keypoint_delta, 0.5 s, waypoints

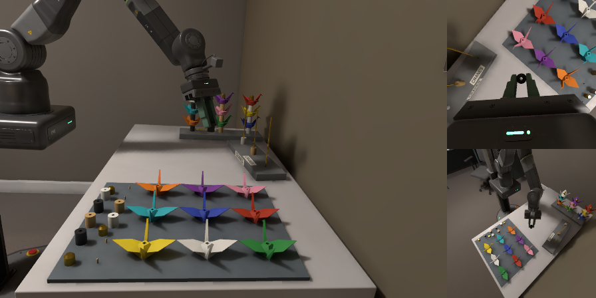R -23 203 868, 33 91 -26, -63 0 -78, 19. Base. Camera 381, 2 31 95, 100 -7 0

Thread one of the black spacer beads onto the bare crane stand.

R597457541498499513532499537 B500500500
